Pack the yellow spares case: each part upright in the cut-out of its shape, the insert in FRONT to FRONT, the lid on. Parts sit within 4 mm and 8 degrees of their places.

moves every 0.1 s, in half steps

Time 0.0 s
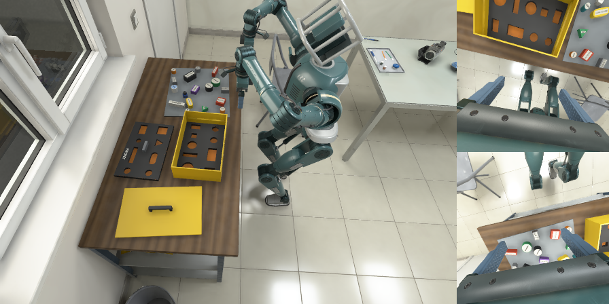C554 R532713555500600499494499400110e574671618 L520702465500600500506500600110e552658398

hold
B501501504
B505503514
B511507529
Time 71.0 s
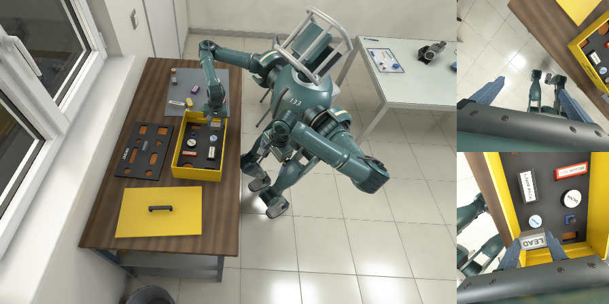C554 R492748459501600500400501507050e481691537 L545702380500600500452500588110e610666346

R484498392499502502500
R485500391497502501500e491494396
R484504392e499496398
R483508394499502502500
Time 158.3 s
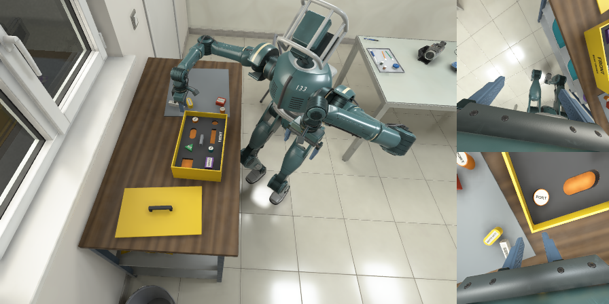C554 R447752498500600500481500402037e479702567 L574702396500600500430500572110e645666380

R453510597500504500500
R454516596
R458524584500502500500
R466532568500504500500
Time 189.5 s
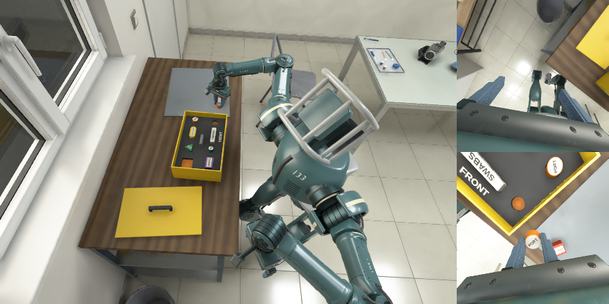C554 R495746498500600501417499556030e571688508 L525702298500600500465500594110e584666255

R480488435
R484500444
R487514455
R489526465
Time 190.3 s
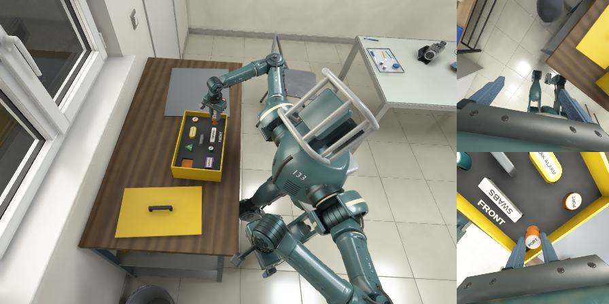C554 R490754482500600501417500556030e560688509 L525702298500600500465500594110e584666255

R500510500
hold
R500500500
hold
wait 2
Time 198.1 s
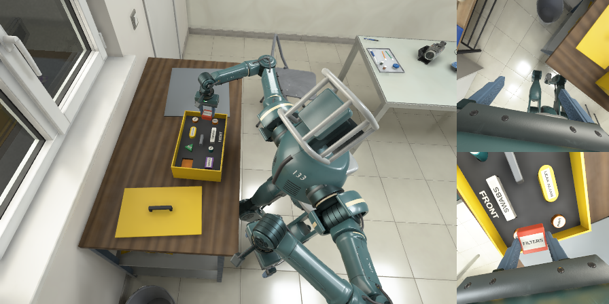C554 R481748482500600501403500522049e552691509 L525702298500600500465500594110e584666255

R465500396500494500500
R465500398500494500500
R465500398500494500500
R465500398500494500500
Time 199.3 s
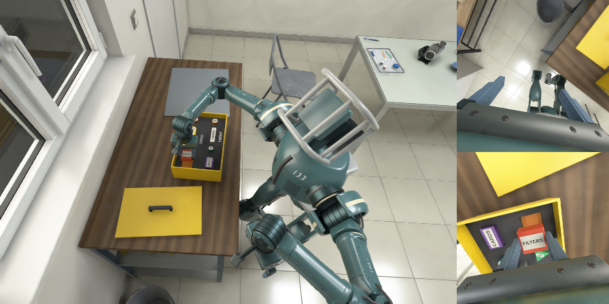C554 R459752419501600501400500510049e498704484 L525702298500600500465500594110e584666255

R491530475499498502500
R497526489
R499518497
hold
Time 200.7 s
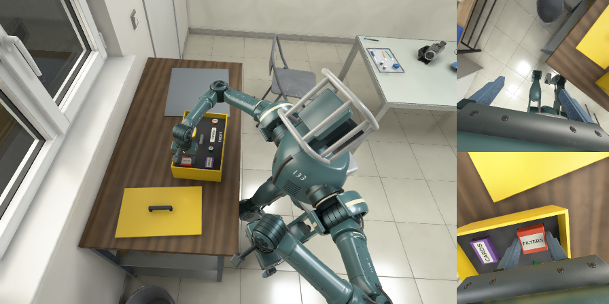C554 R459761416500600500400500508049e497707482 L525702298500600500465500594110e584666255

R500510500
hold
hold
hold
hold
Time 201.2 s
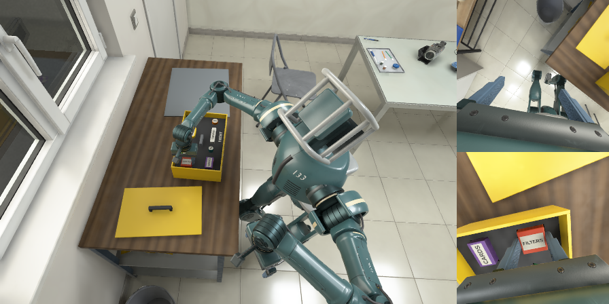C554 R459762416500600500400500508049e497708482 L525702298500600500465500594110e584666255

R500502500500500500510
R500502500500500500508
hold
hold
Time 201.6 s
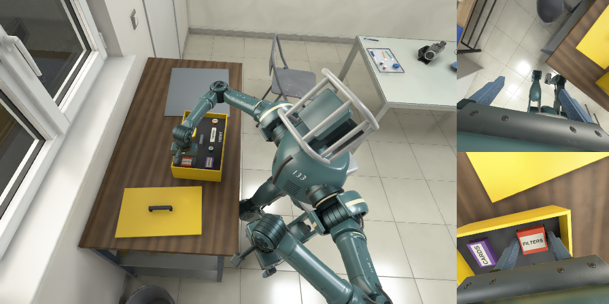C554 R459762416500600500400500508057e497708482 L525702298500600500465500594110e584666255

R500488500
R500470500
R497456494500506500500
R494454486500512500500
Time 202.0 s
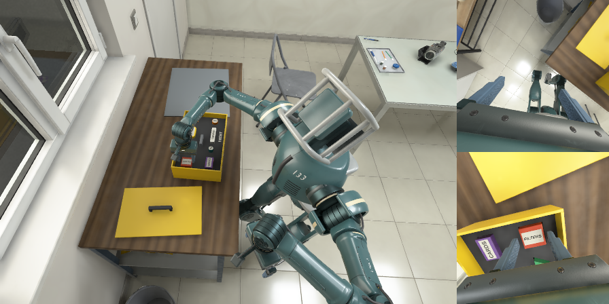C554 R458756415500600500401500511057e496706481 L525702298500600500465500594110e584666255

R487458473500520500500
R481466463500528500500
R479476455500534500500
R478486452500538500500
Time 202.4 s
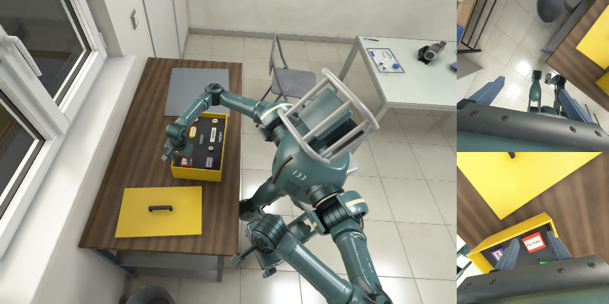C554 R454749407501600500405501532057e491705474 L525702298500600500465500594110e584666255

R476492451500538500495
R477498449500538500500
R479504450500538500500
R477506449500538500495
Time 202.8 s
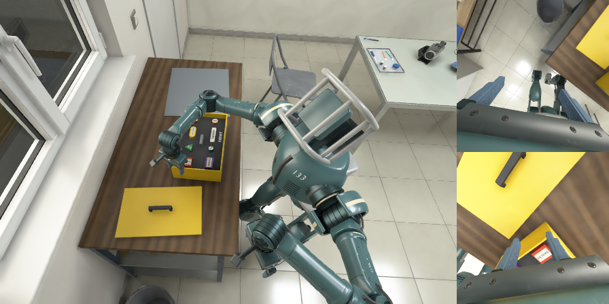C554 R450749396501600500419501558048e485706464 L525702298500600500465500594110e584666255

R476506451499538502500
R476508451499538502495
R476510451500538500500e484496449
R477512449500538500500
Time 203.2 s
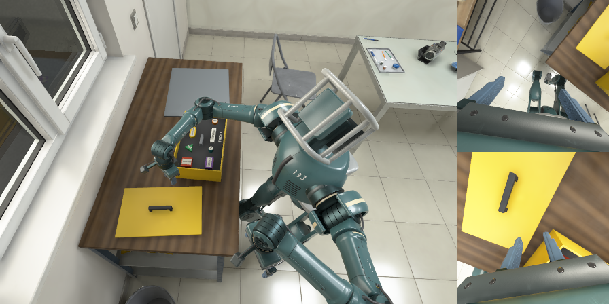C554 R444751386501600500439501579042e481706453 L525702298500600500465500594110e584666255

R477512449499538502500
R477512449499536502500
R476514451500536500500
R477516449500538500497
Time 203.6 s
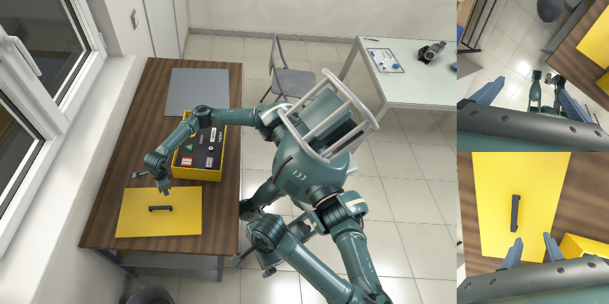C554 R439754375501600500463501593042e479706441 L525702298500600500465500594110e584666255

R477518449499538502500
R476518451499538502500
R479524455500536500500
R481532458500530500500
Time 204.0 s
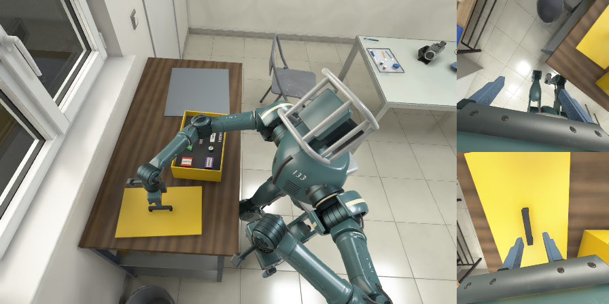C554 R434759365501600500490500599039e479707427 L525702298500600500465500594110e584666255

R487536473499520502500
R493532487499510502500
R499524497
R500510500
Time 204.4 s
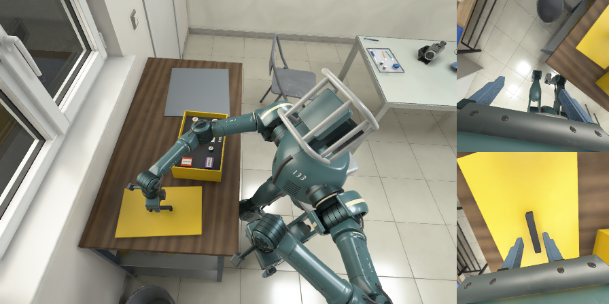C554 R433765362500600500496500600039e479710422 L525702298500600500465500594110e584666255

hold
hold
hold
R500512500
R501526503503500499500
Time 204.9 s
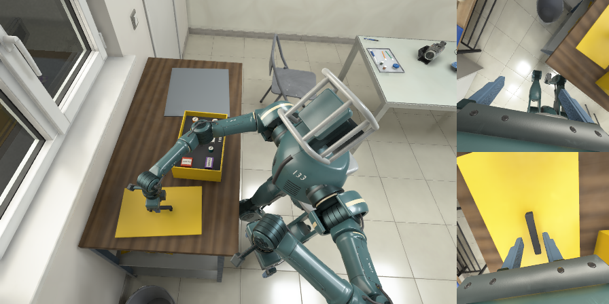C554 R433767363500600500496500600039e479710422 L525702298500600500465500594110e584666255

R501536503
R502538501
R501532498
R501520498500500500461
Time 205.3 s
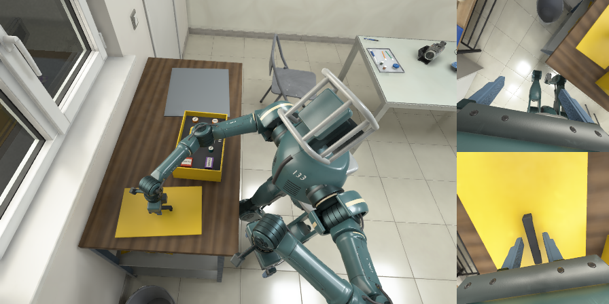C554 R433774363500600501496499600038e480714421 L525702298500600500465500594110e584666255

R500510500
R500504500
hold
hold
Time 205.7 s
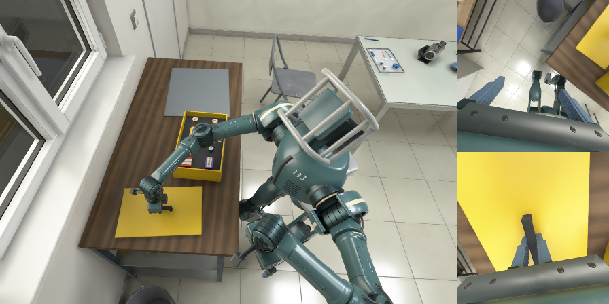C554 R433775363500600501496499600016e480714421 L525702298500600500465500594110e584666255

R500484500
R500462500
R500436500
R502416501
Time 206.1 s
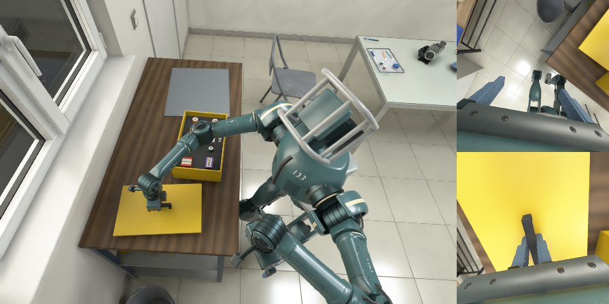C554 R434766363500600501496499600016e480711422 L525702298500600500465500594110e584666255

R503406504500498500500
R505404512500496500500
R510412523500490500500
R517424536500484500500
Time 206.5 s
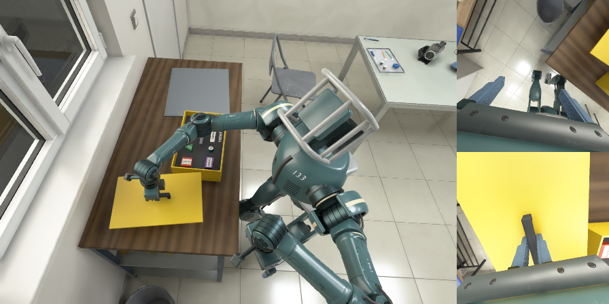C554 R435747366500600501491499600016e478703426 L525702298500600500465500594110e584666255

R525440551500476500500
R529454561500470500500
R533470570500466500500
R535482575500464500500e511488591
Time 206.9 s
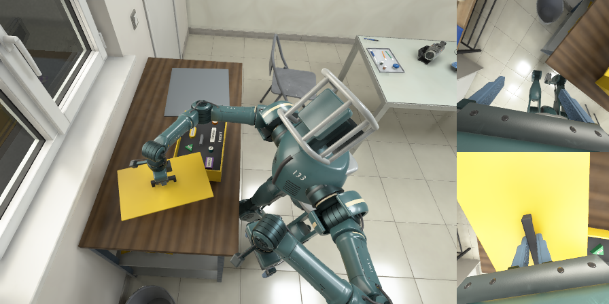C554 R442738380499600500468499595016e478700441 L525702298500600500465500594110e584666255

R537492576501464498500e515488587
R537496576501464498500e520494583
R537500576501464498500
R536500578501464498500
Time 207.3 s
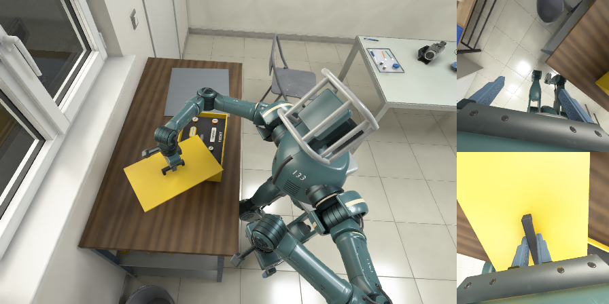C554 R449738396500600500443499582016e483698459 L525702298500600500465500594110e584666255

R535498575500464500500
R535498575500466500500
R536498573501466498500
R535498575501464498500
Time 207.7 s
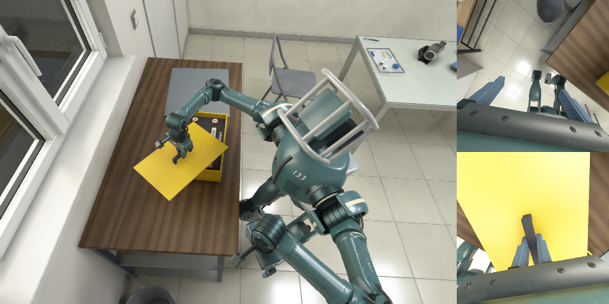C554 R456738410500600500425500567016e491699475 L525702298500600500465500594110e584666255

R535498575500464500500
R535498575500466500500
R538498574501466498500
R536500573501464498500
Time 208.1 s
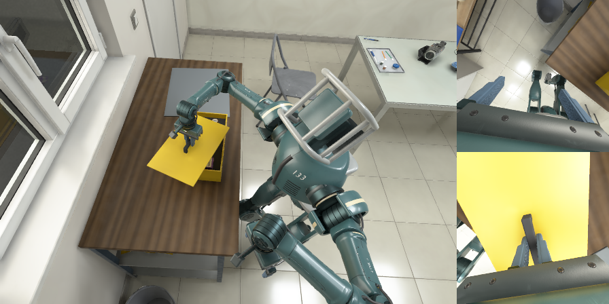C554 R465738428500600500409500541016e503699489 L525702298500600500465500594110e584666255

R533504574500464500500
R534506572500466500500
R533508567502470501500
R528512555503474499500
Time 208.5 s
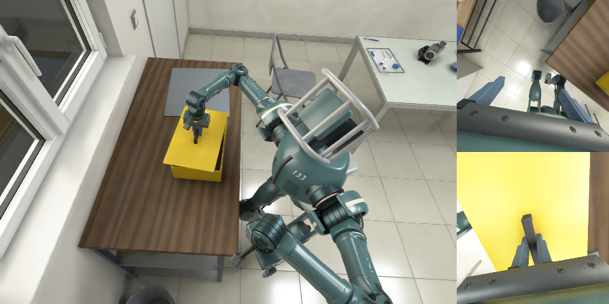C554 R472740443499600500401499517016e518698500 L525702298500600500465500594110e584666255

R518520539501482498500
R510528523500488500500
R505524512
R501514503
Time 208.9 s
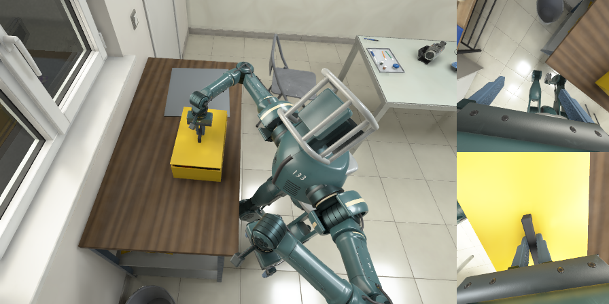C554 R474745448499600500400499509016e525697504 L525702298500600500465500594110e584666255

R501506498
hold
hold
R500496500
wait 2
R502502501
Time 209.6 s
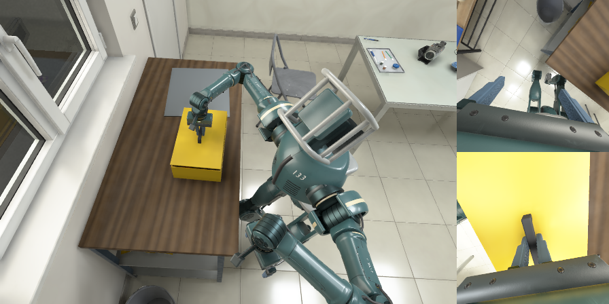C554 R474746448499600500400499509016e525697504 L525702298500600500465500594110e584666255

R503510499
R503514499
R501514498
R500512500
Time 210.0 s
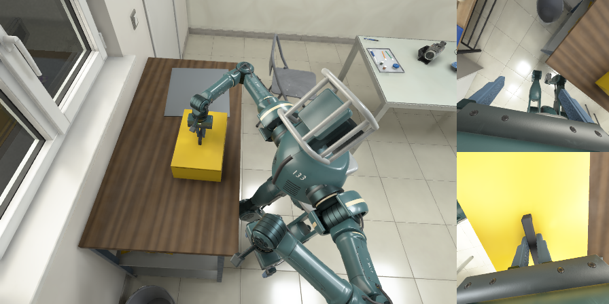C554 R474750448499600500400499509016e526697504 L525702298500600500465500594110e584666255

R500510500
R500506500500502500500
R500504500
hold
R500502500500500500500
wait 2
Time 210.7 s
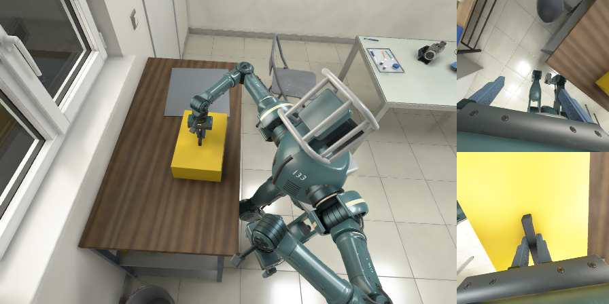C554 R474751448499600500400499510016e526697504 L525702298500600500465500594110e584666255

R500506500500500500540
R500506500500500500540
R500504500500500500540
R500504500500500500540
R500504500500500500540
R500504500500500500540
R500502500500500500537
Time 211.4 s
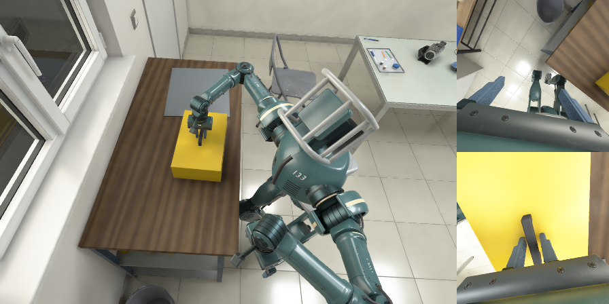C554 R474751448500600500400500510033e526697504 L525702298500600500465500594110e584666255

hold
hold
hold
hold
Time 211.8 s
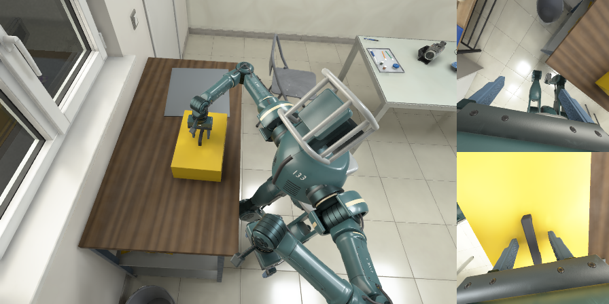C554 R474751448500600500400500510061e526697504 L525702298500600500465500594110e584666255

hold
R500494500
R502484501
R503466499
R505446498
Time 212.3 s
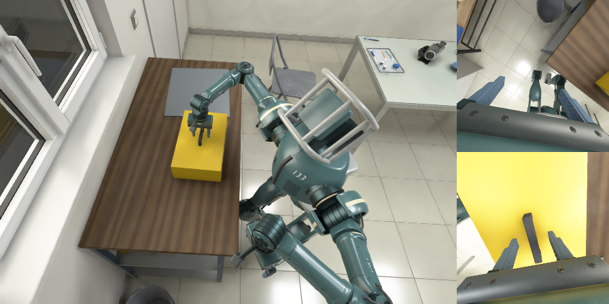C554 R475748448500600500400500510061e526697504 L525702298500600500465500594110e584666255

R513432493
R522426489
R528432485
R532444483
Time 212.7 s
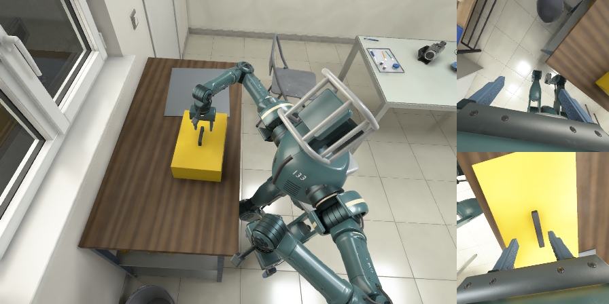C554 R479733445499600500400499510061e524696503 L525702298500600500465500594110e584666255

R526460484
R519478490
R510490494
R504496497
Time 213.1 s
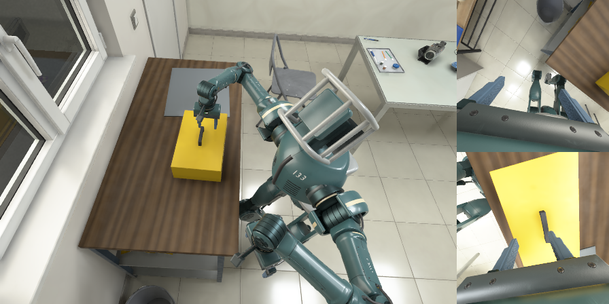C554 R483727443500600500400500510061e523696503 L525702298500600500465500594110e584666255

hold
hold
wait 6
R500500500502500501500
hold
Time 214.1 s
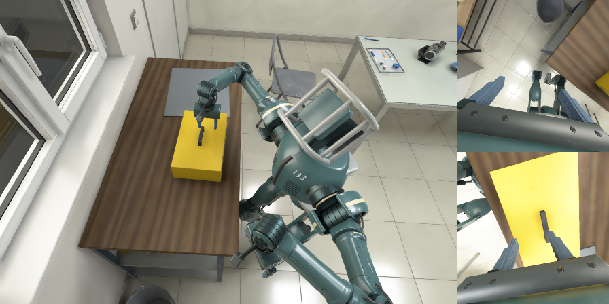C554 R483727443499600500400499510061e523696502 L525702298500600500465500594110e584666255

hold
hold
hold
hold
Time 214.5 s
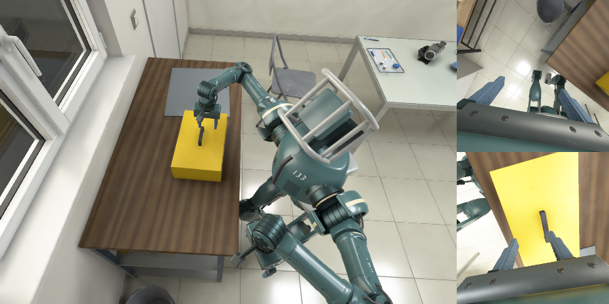C554 R483726443499600500400499510061e523696502 L525702298500600500465500594110e584666255

done
